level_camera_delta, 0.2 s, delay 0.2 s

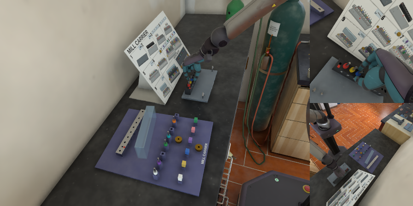R 91 613 810, -2 100 0, -93 -2 37, 8, tips 16 30 124, 16 61 126, 6 45 63, -10 43 56, -22 42 51. Base. Camera 673, -9 68 73, 99 13 0

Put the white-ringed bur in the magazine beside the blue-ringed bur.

R500493499500500500504t499498500i499506499m500499508r500498507l501498506 B500500500
